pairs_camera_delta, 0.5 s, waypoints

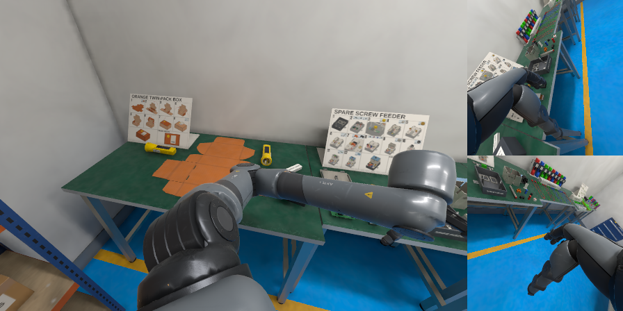R 568 342 98, 0 82 57, 93 -22 31, 96, tips 17 -13 122, 29 106 123, 6 107 125, -18 107 121. L 406 178 413, 0 82 57, -93 22 -31, 96, tips 17 13 122, 29 -106 123, 6 -107 125, -18 -107 121. Base. Head 68 35. Camera 1372, 0 -82 -57

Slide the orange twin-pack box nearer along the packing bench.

R: position x=+2 y=+1 z=+2 rotation rx=-0.1 ry=-0.1 rz=+0.1 | L: position x=+2 y=+1 z=+2 rotation rx=+0.0 ry=-0.1 rz=+0.1 | base forward=-47 left=+0 turn_left=+0.2 | head pan=-0.1 tilt=+0.0
